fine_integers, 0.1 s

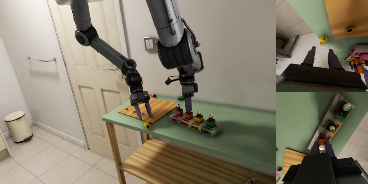R 366 -13 90, 0 0 -100, -64 -77 -1, 24. L 189 104 62, -14 -62 -77, 98 -21 -1, 43. Base. Camera -231 -683 538, 42 83 -36, 86 -50 -14
36638,-1342,8992,-29519,10585,-32,2393,18867,10417,6227,20299,16445,-7413,4283,0,0,0

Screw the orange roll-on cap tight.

36559,-1331,8910,-26370,17089,-16,1500,18845,10372,6222,20291,16444,-7412,4283,-10,1,1
